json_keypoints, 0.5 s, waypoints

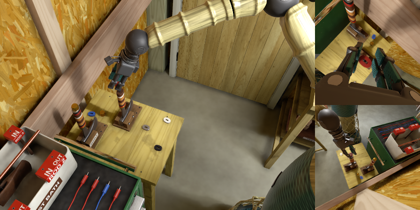R 888 69 309, 32 29 -90, 67 -74 0, 34. Camera 285 525 1215, 36 -43 -82, -76 -65 0
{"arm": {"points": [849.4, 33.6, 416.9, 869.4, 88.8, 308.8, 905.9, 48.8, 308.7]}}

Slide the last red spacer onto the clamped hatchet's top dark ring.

{"arm": {"points": [849.6, 33.5, 393.5, 871.6, 86.6, 285.4, 904.3, 50.8, 285.4]}}
